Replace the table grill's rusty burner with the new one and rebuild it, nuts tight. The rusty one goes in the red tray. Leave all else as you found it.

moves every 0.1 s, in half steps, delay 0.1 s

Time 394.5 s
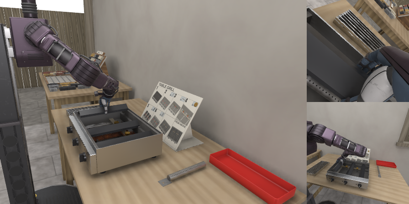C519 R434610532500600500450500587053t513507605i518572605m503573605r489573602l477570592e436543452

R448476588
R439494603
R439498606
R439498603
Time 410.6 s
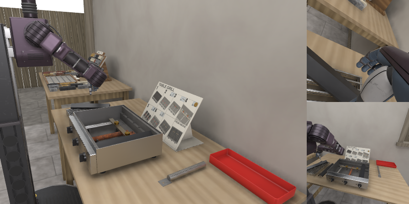C519 R399604601500600501489499599070t513498605i517581605m503581605r490581602l477582589e430561516

R552500401500492500500e544474398
R552502401499492502500
R551502402499490502500
R553502403498490499500
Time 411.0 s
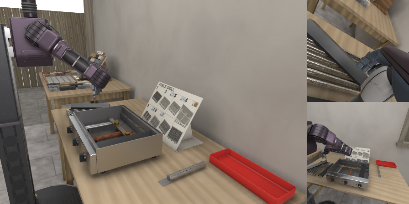C519 R410604580500600501482499598070t513498605i517581605m503581605r490581602l477582589e439557495

R553500403498492499500
R551500402499492502500
R551500402499492502500
R553500403500492500500
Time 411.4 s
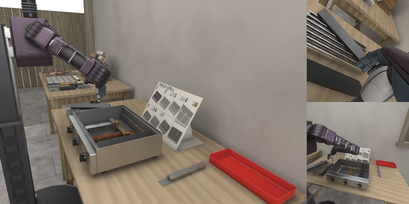C519 R421604560500600501476499597070t513498605i518581605m503581605r490581602l477582589e443548474

R554500402498492499500
R551500402497490501500
R551500402499490502500
R553500403500492500500
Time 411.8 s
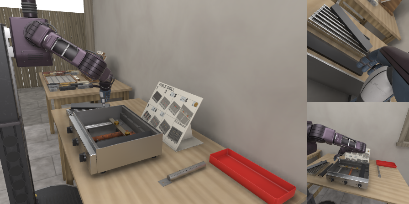C519 R432604539500600500470500595070t513498605i518581605m503581605r490581602l477582589e441537456

R553500403498492499500
R551500402498490499500
R551500402500490500500
R552500405500492500500
